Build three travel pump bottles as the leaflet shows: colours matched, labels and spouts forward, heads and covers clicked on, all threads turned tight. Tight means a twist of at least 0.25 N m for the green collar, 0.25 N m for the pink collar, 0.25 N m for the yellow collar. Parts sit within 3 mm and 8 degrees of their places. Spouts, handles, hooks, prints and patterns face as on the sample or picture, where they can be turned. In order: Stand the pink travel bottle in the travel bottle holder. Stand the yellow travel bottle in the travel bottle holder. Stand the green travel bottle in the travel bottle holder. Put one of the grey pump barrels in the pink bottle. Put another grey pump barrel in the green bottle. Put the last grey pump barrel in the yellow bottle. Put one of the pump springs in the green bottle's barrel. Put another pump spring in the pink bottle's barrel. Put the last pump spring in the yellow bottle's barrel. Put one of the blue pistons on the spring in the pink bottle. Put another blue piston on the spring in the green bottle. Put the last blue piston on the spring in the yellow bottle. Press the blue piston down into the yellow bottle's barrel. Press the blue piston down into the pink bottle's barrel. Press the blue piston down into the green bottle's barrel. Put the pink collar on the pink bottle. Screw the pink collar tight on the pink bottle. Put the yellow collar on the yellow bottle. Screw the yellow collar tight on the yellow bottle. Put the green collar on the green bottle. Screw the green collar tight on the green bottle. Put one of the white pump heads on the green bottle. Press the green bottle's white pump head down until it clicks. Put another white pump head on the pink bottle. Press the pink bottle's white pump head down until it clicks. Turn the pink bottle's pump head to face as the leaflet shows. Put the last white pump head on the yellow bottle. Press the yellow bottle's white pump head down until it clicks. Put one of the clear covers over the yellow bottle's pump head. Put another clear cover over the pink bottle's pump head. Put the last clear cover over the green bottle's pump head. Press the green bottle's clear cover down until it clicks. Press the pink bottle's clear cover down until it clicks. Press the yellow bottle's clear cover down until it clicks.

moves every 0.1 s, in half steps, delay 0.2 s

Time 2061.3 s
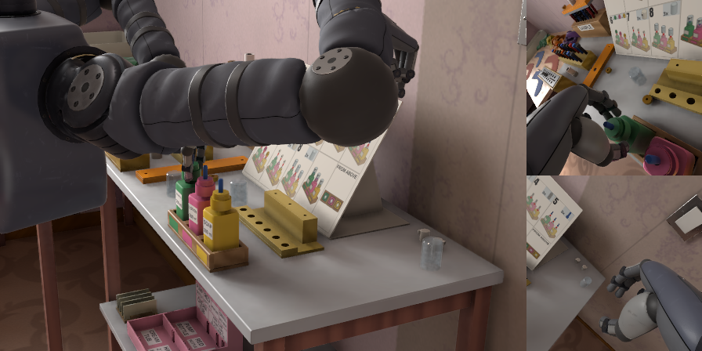C520 R540566523500600500578500562037t515521625i524573625m506573625r490540566l479539560e520543430 L467616584500600500489500401038t515480625i524427625m506427625r490460566l478461560e428538622

hold
hold
hold
hold
L498500499
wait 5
L500498502500502502500
L502498501
hold
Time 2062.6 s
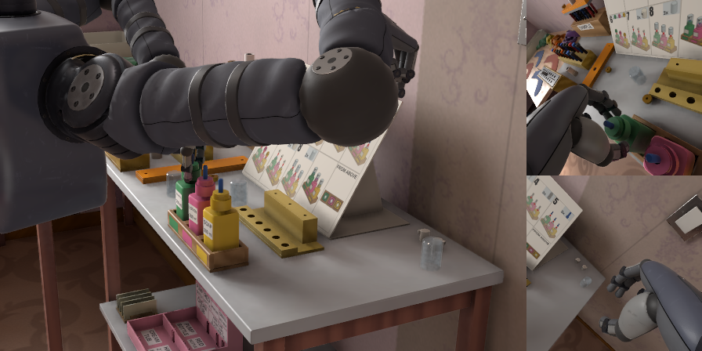C520 R540566523500600500578500562037t515521625i524573625m506573625r490540566l479539560e520543430 L467616584500600500489500401038t515480625i524427625m506427625r490460566l478461560e428538622

hold
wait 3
L498500499
L498502499500498498500
Le501492496
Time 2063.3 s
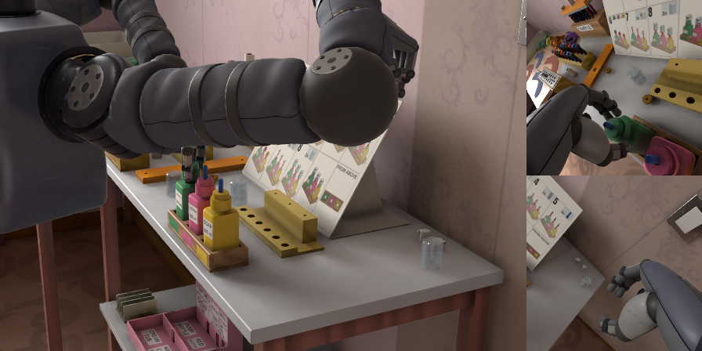C520 R540566523500600500578500562037t515521625i524573625m506573625r490540566l479539560e520543430 L467616584499600500488500401038t515480625i524427625m506427625r490460566l478461560e428538622

hold
hold
hold
hold
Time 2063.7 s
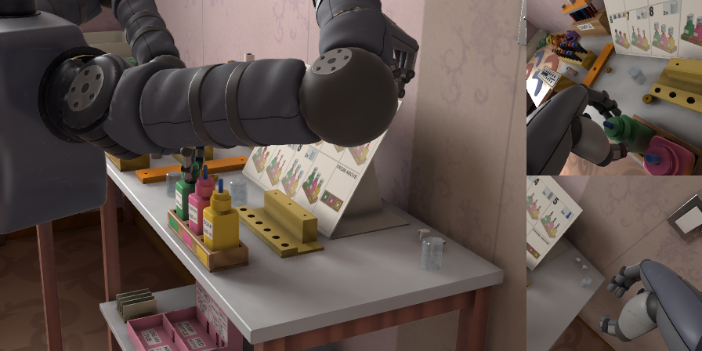C520 R540566523500600500578500562037t515521625i524573625m506573625r490540566l479539560e520543430 L467616584500600500489500401038t515480625i524427625m506427625r490460566l478461560e428537622

hold
L500498502
hold
L500498500
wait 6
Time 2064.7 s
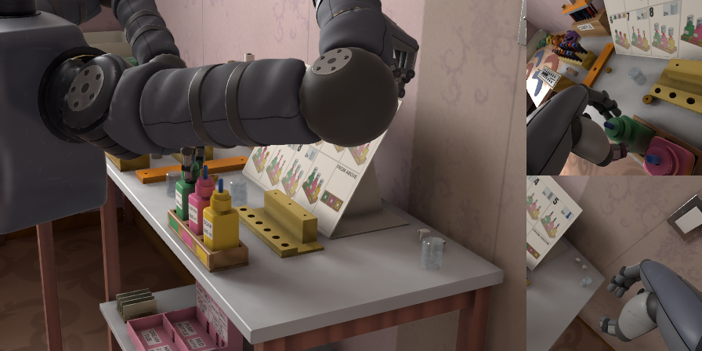C520 R540566523500600500578500562037t515521625i524573625m506573625r490540566l479539560e520543430 L467616584500600500489500401038t515480625i524427625m506427625r490460566l478461560e428537622

L500500500500502500500
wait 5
L500502500502498501500
hold
L498500500500500500500
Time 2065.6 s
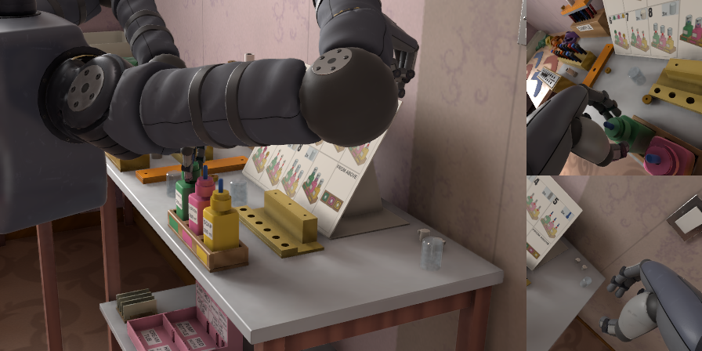C520 R540566523500600500578500562037t515521625i524573625m506573625r490540566l479539560e520543430 L467616584500600500488500401038t515480625i524427625m506427625r490460566l478461560e427537622

L498500500
hold
L500500500
hold
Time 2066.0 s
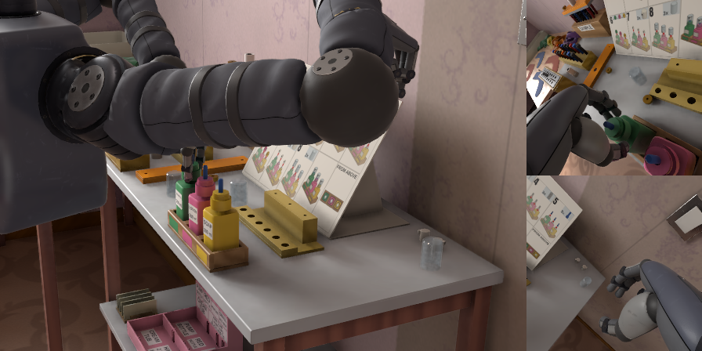C520 R541566523500600500578500562037t515521625i524573625m506573625r490540566l479539560e520543430 L467616584500600501488501401038t515480625i524427625m506427625r490460566l478461560e428537622

hold
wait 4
L500500500498500500500
L500498500
hold
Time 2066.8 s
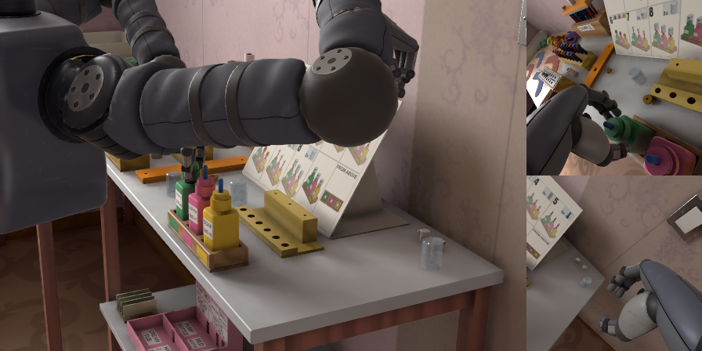C520 R540566523500600500578500562037t515521625i524573625m506573625r490540566l479539560e520543430 L467616584500600500488500401038t515480625i524427625m506427625r490460566l478461560e428537622

L498500500500500498500
hold
L500500500
hold
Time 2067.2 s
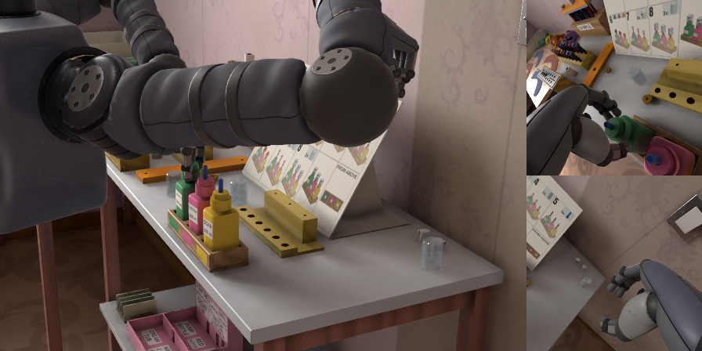C520 R540566523500600500578500562037t515521625i524573625m506573625r490540566l479539560e520543430 L467616584500600499488499401038t515480625i524427625m506427625r490460566l478461560e427537622

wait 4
L500500498500500502500
hold
hold
L500500500
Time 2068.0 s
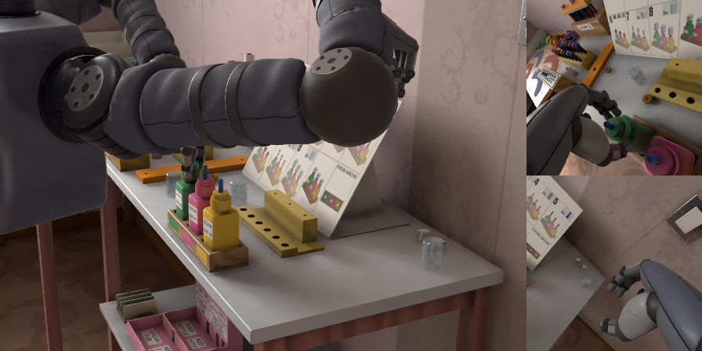C520 R540566523500600500578500562037t515521625i524573625m506573625r490540566l479539560e520543430 L467616584500600500488500401038t515480625i524427625m506427625r490460566l478461560e427537622

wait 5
L499500502502500500500
hold
hold
hold
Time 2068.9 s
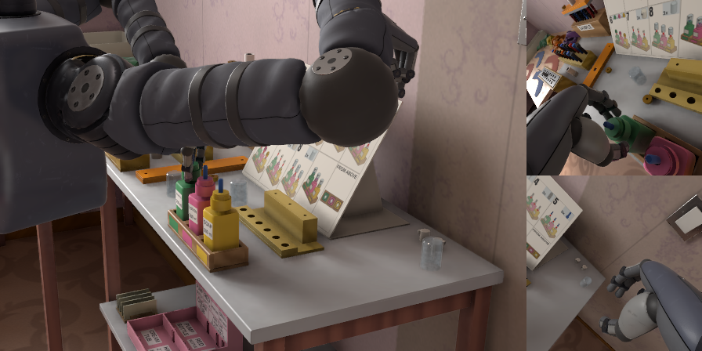C520 R540566523500600500578500562037t515521625i524573625m506573625r490540566l479539560e520543430 L467616584500600500488500401038t515480625i524427625m506427625r490460566l478461560e428537622

hold
hold
L500500500500500498500
hold
L500500498
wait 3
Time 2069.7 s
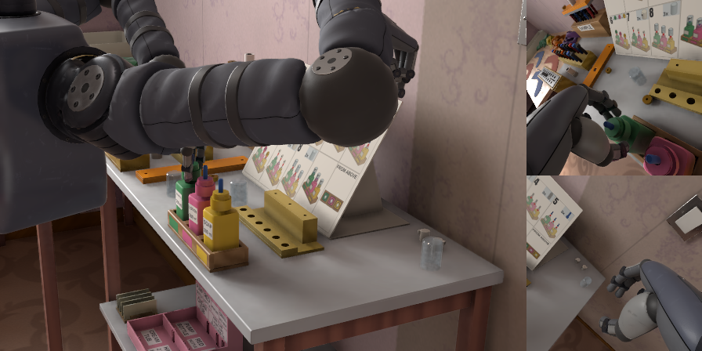C520 R540566523500600500578500562037t515521625i524573625m506573625r490540566l479539560e520543430 L467616584501600500488500401038t515480625i524427625m506427625r490460566l478461560e428537622

hold
hold
L500498502498500500500
hold
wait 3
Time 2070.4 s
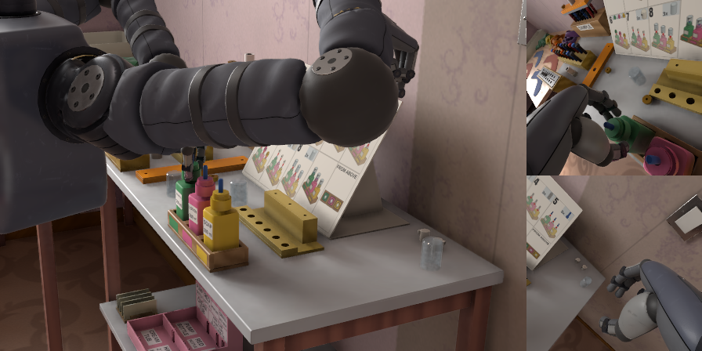C520 R540566523500600500578500562037t515521625i524573625m506573625r490540566l479539560e520543430 L467616584500600499488499401038t515480625i524427625m506427625r490460566l478461560e427537622

hold
L500502498500500502500
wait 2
L498500500
hold
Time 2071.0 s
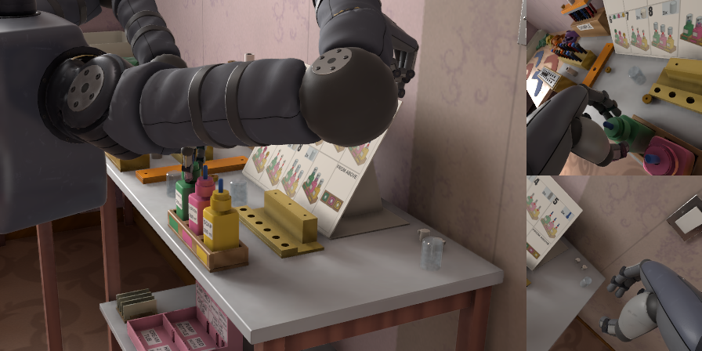C520 R541566523500600500578500562037t515521625i524573625m506573625r490540566l479539560e520543430 L467616584499600500488500401038t515480625i524427625m506427625r490460566l478461560e428537622

hold
hold
hold
L500500500502500500500
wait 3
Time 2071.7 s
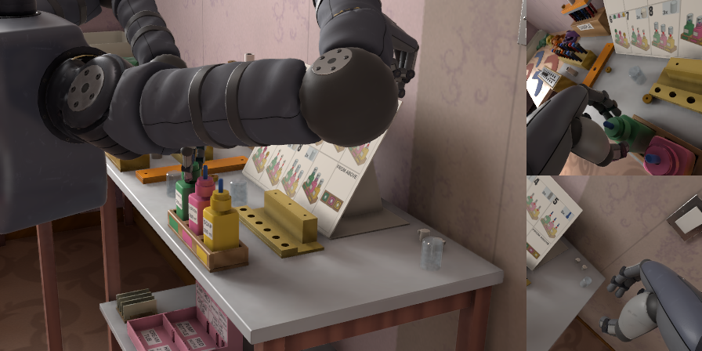C520 R540566523500600500578500562037t515521625i524573625m506573625r490540566l479539560e520543430 L467616584500600500489500401038t515480625i524427625m506427625r490460566l478461560e428537622

hold
L500498502500500498500
hold
hold
hold
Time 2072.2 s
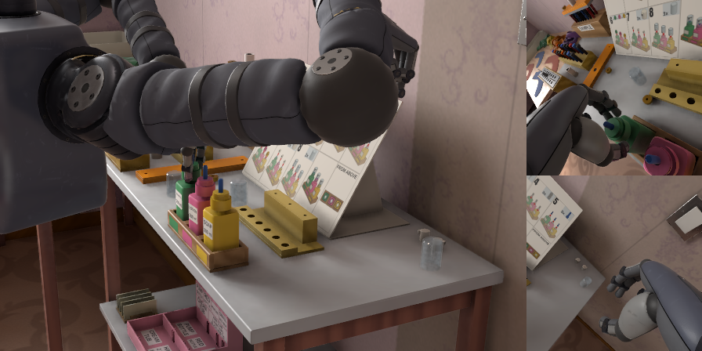C520 R540566523500600500578500562037t515521625i524573625m506573625r490540566l479539560e520543430 L467616584500600500488500401038t515480625i524427625m506427625r490460566l478461560e428537622

hold
hold
hold
L498500499498500500500
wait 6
L500502500502500501500
hold
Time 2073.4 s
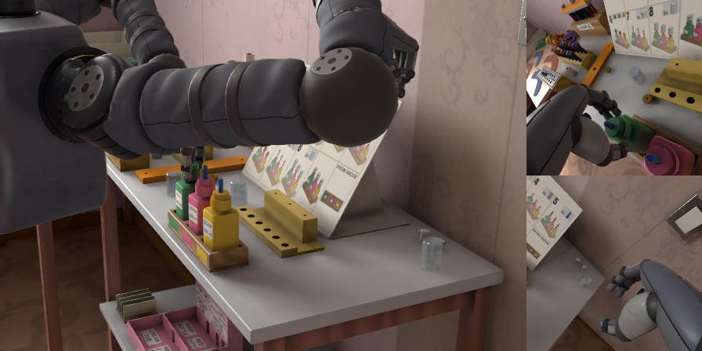C520 R540566523500600500578500562037t515521625i524573625m506573625r490540566l479539560e520543430 L467616584500600499488499401038t515480625i524427625m506427625r490460566l478461560e427537622

L502500500
hold
hold
hold
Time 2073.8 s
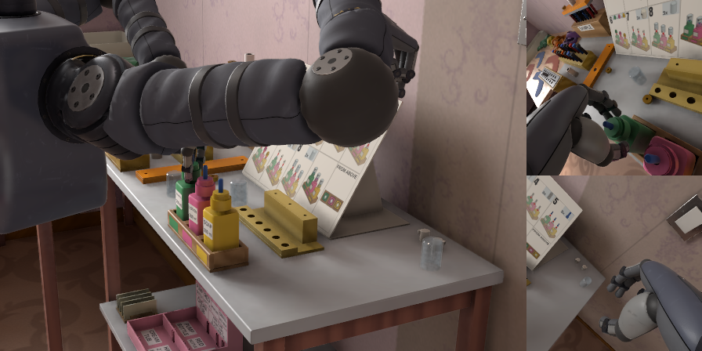C520 R541566523500600500578500562037t515521625i524573625m506573625r490540566l479539560e520543430 L467616584499600501488500401038t515480625i524427625m506427625r490460566l478461560e428537622

hold
L498500500500500498500
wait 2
L500498500498500500500
hold
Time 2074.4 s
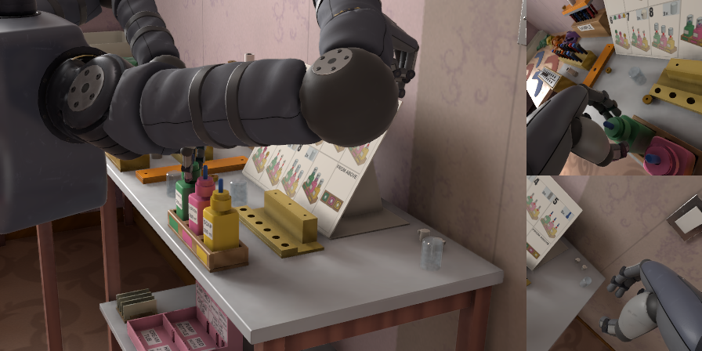C520 R540566523500600500578500562037t515521625i524573625m506573625r490540566l479539560e520543430 L467616584500600500488500401038t515480625i524427625m506427625r490460566l478461560e428537622

hold
hold
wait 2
L500502500502500500500
hold
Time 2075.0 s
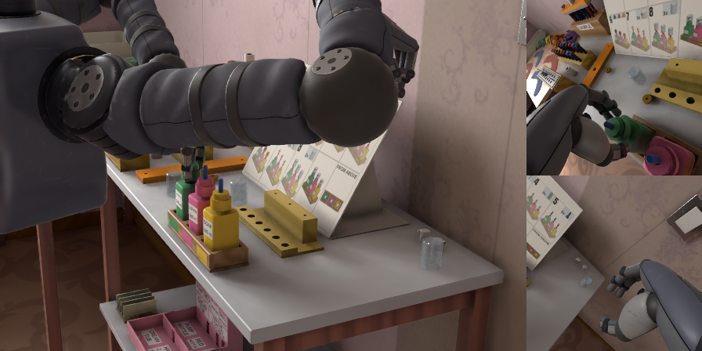C520 R540566523500600500578500562037t515521625i524573625m506573625r490540566l479539560e520543430 L467616584500600499488499401038t515480625i524427625m506427625r490460566l478461560e427537622

hold
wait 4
L499498502
hold
L500498500
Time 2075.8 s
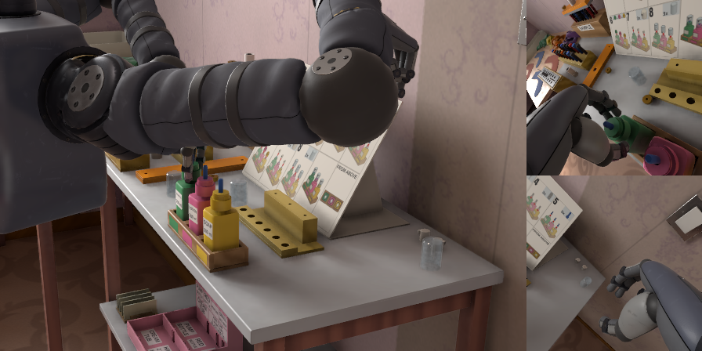C520 R540566523500600500578500562037t515521625i524573625m506573625r490540566l479539560e520543430 L467616584500600500488500401038t515480625i524427625m506427625r490460566l478461560e428537622

hold
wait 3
L500502500498500500500
L500502498499500502500
hold
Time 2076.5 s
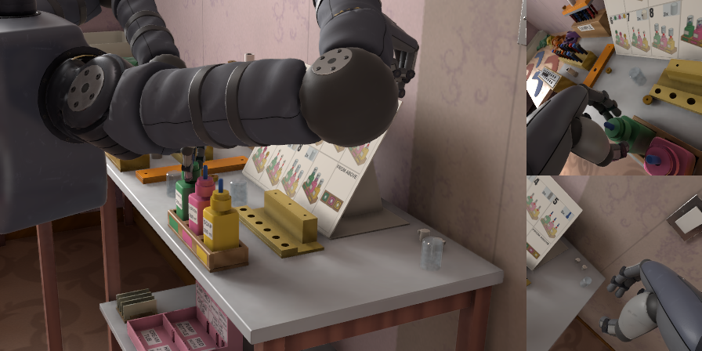C520 R540566523500600500578500562037t515521625i524573625m506573625r490540566l479539560e520543430 L467616584500600500489500401038t515480625i524427625m506427625r490460566l478461560e428537622

hold
hold
hold
hold
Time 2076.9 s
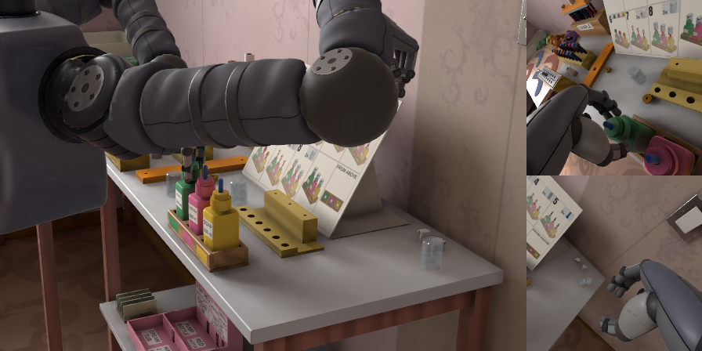C520 R540566523500600500578500562037t515521625i524573625m506573625r490540566l479539560e520543430 L467616584499600500489500401038t515480625i524427625m506427625r490460566l478461560e428537622

hold
L500500500500500498500
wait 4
L500498500502500500500
hold
hold
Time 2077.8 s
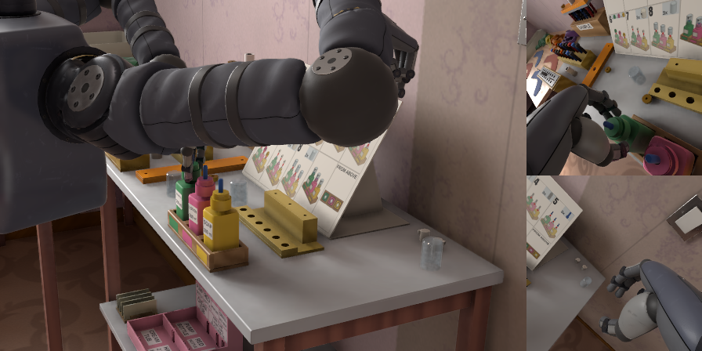C520 R540566523500600500578500562037t515521625i524573625m506573625r490540566l479539560e520543430 L467616584500600499488499401038t515480625i524427625m506427625r490460566l478461560e428537622

L499500502
hold
hold
hold
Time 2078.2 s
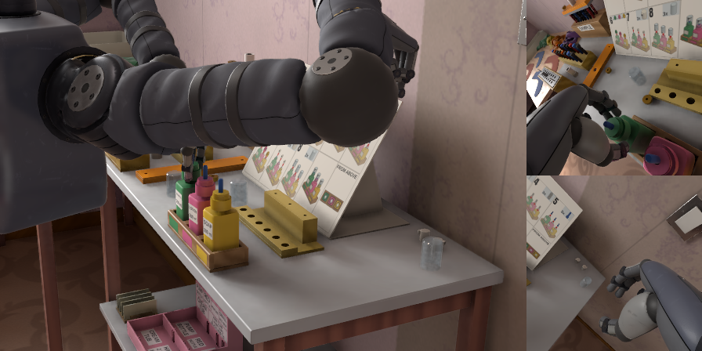C520 R540566523500600500578500562037t515521625i524573625m506573625r490540566l479539560e520543430 L467616584500600500488500401038t515480625i524427625m506427625r490460566l478461560e428537622

hold
hold
L500500498
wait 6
L500500502
L500500502498500500500
L500500500
hold
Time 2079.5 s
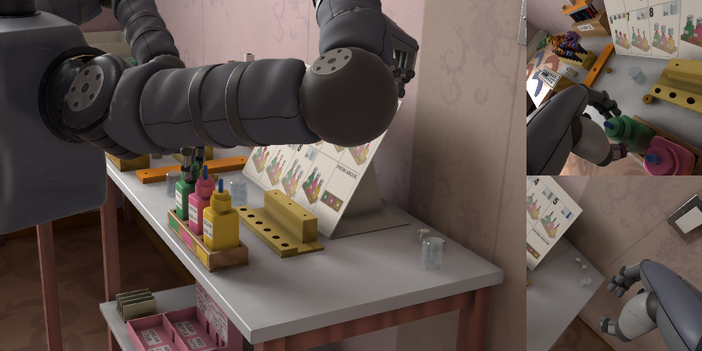C520 R540566523500600500578500562037t515521625i524573625m506573625r490540566l479539560e520543430 L467616584500600500488500401038t515480625i524427625m506427625r490460566l478461560e428537622

hold
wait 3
L500500500502500500500
hold
hold
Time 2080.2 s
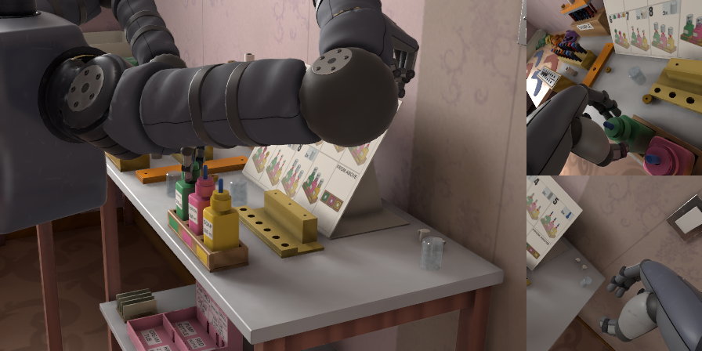C520 R540566523500600500578500562037t515521625i524573625m506573625r490540566l479539560e520543430 L467616584500600499489499401038t515480625i524427625m506427625r490460566l478461560e427537622

hold
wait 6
L498500500500500502500
hold
hold
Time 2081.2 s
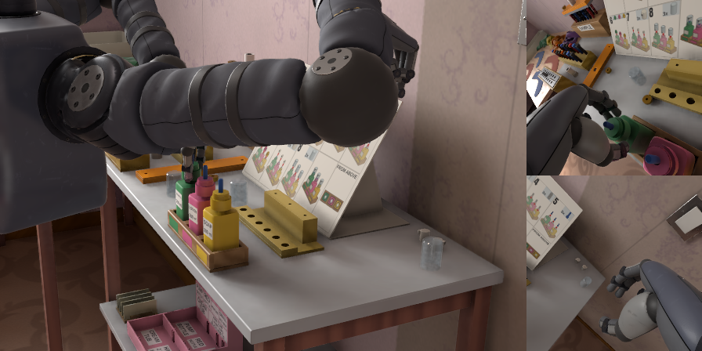C520 R540566523500600500578500562037t515521625i524573625m506573625r490540566l479539560e520543430 L467616584500600500488500401038t515480625i524427625m506427625r490460566l478461560e428537622

hold
hold
L500498500498500499500
hold
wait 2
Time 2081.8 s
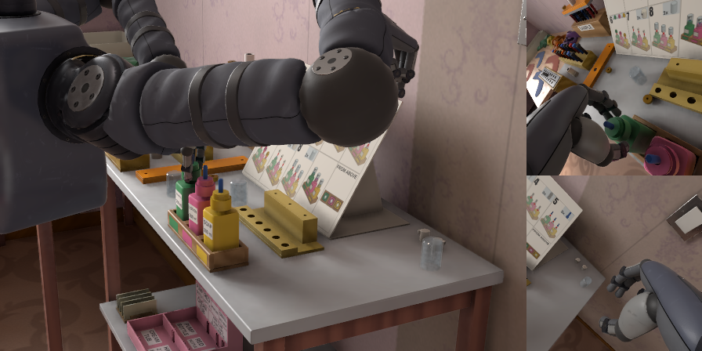C520 R540566523500600500578500562037t515521625i524573625m506573625r490540566l479539560e520543430 L467616584500600500489500401038t515480625i524427625m506427625r490460566l478461560e428537622

hold
hold
L500502498
L500502498502500500500
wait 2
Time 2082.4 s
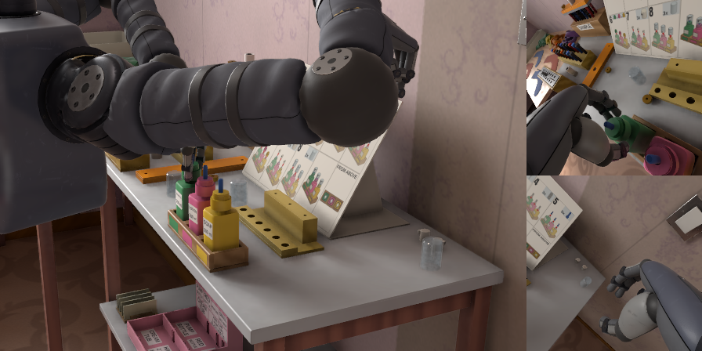C520 R540566523500600500578500562037t515521625i524573625m506573625r490540566l479539560e520543430 L467616584500600499488499401038t515480625i524427625m506427625r490460566l478461560e427537622

hold
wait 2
L500498502
hold
hold
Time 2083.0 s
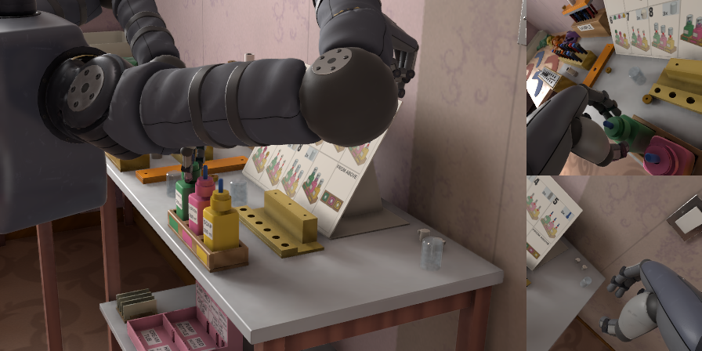C520 R540566523500600500578500562037t515521625i524573625m506573625r490540566l479539560e520543430 L467616584500600500488500401038t515480625i524427625m506427625r490460566l478461560e428537622

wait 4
L498502500498498500500
hold
hold
hold
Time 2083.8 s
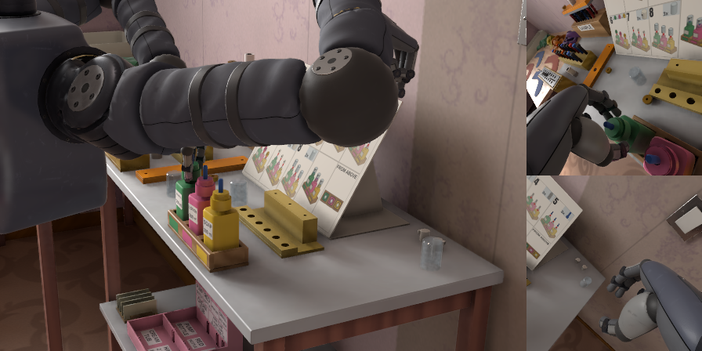C520 R540566523500600500578500562037t515521625i524573625m506573625r490540566l479539560e520543430 L467616584500600500489500401038t515480625i524427625m506427625r490460566l478461560e428537622

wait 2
L500498500500502500500
L500498500502502500500
L500500500502502500500
hold
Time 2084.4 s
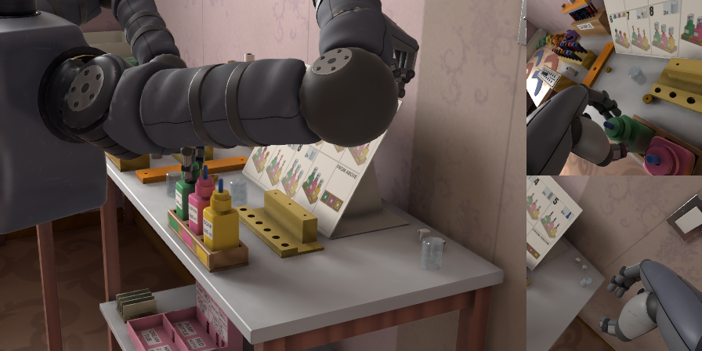C520 R540566523500600500578500562037t515521625i524573625m506573625r490540566l479539560e520543430 L467616584500600500489500401038t515480625i524427625m506427625r490460566l478461560e427537622

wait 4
L500498500
hold
L500500500498498500500
L500500500
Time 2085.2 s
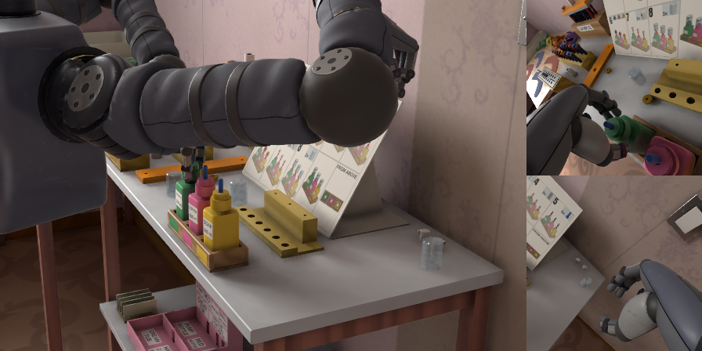C520 R540566523500600500578500562037t515521625i524573625m506573625r490540566l479539560e520543430 L467616584500600500488500401038t515480625i524427625m506427625r490460566l478461560e428537622

L500500500500500500500
hold
hold
hold
hold
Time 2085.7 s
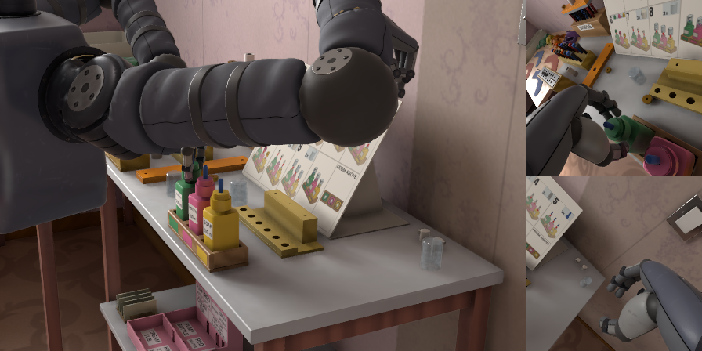C520 R540566523500600500578500562037t515521625i524573625m506573625r490540566l479539560e520543430 L467616584500600500489500401038t515480625i524427625m506427625r490460566l478461560e428537622

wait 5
L498500500502500500500
hold
hold
L500500500
hold
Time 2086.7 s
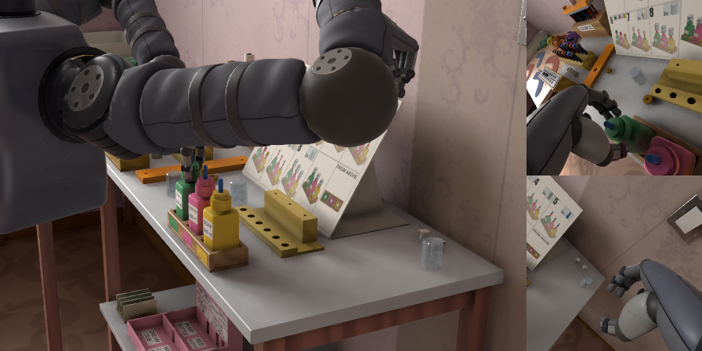C520 R540566523500600500578500562037t515521625i524573625m506573625r490540566l479539560e520543430 L467616584500600501489501401038t515480625i524427625m506427625r490460566l478461560e428537622

hold
hold
hold
hold
L500500500498500500500
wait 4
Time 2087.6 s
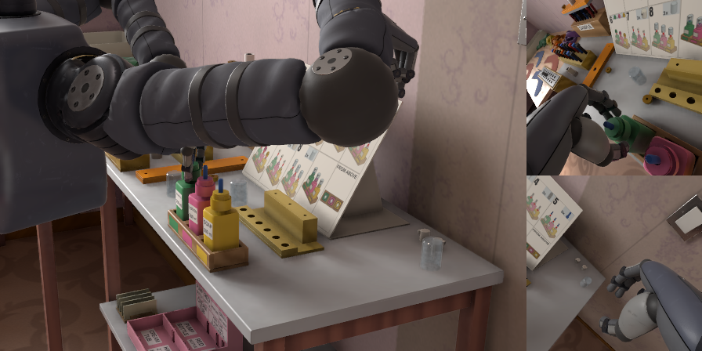C520 R540566523500600500578500562037t515521625i524573625m506573625r490540566l479539560e520543430 L467616584500600500489500401038t515480625i524427625m506427625r490460566l478461560e428537622

hold
L500500500
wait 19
L498498500
L498498500501500498500
hold
L500500500500500500500
hold
hold
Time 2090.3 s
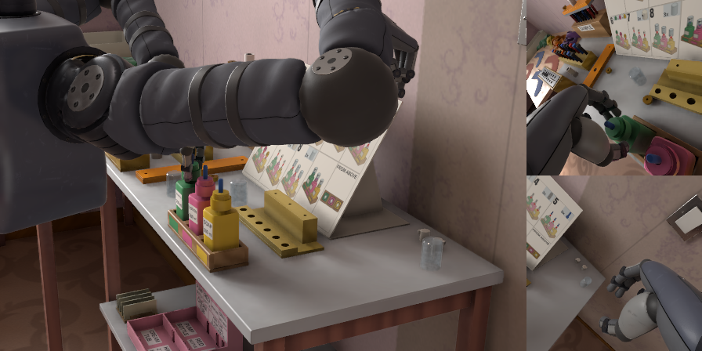C520 R540566523500600500578500562037t515521625i524573625m506573625r490540566l479539560e520543430 L467616584501600500489501401038t515480625i524427625m506427625r490460566l478461560e428537622

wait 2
L500500500
L502502500
L502502500499500502500
L500500500
L498498500500500500500
